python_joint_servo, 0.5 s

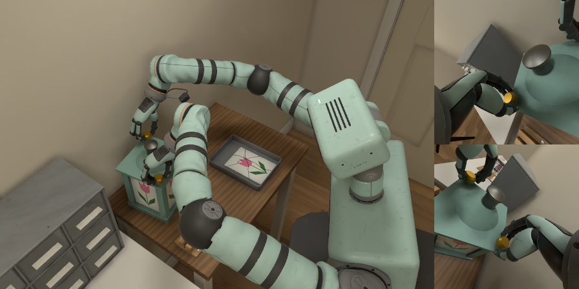R joints 94 57 -52 70 124 -86 4, 663 -179 198, 1 0 -100, 58 81 0, 24, tips 13 21 104, 20 59 105, 5 58 105. L joints 124 24 -84 74 123 -127 156, 576 -34 199, 0 0 -100, -78 -62 -1, 24, tips 13 -21 104, 20 -58 105, 6 -58 105. Torso joints 153. Base. Camera 282 552 990, 16 -67 -72, -97 -23 0
right.servo_j([1.640, 0.991, -0.914, 1.221, 2.161, -1.503, 0.062])
right.gripper.move(0.024)
right.move_thumb(0.013, 0.021, 0.104)
right.move_index(0.020, 0.059, 0.105)
right.move_middle(0.005, 0.058, 0.105)
left.servo_j([2.173, 0.416, -1.472, 1.297, 2.143, -2.213, 2.730])
left.gripper.move(0.024)
left.move_thumb(0.013, -0.021, 0.104)
left.move_index(0.020, -0.058, 0.105)
left.move_middle(0.006, -0.058, 0.105)
torso.move(0.153)
base.move(0.000, 0.000, 0.000)

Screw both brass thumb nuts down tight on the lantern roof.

right.servo_j([1.703, 1.073, -1.075, 1.443, 1.839, -1.377, 0.724])
right.gripper.move(0.006)
right.move_thumb(0.014, 0.034, 0.101)
right.move_index(0.019, 0.052, 0.104)
right.move_middle(0.005, 0.051, 0.103)
left.servo_j([1.967, 0.537, -1.212, 1.517, 1.811, -2.065, 2.217])
left.gripper.move(0.005)
left.move_thumb(0.014, -0.034, 0.101)
left.move_index(0.020, -0.051, 0.104)
left.move_middle(0.005, -0.050, 0.103)
torso.move(0.154)
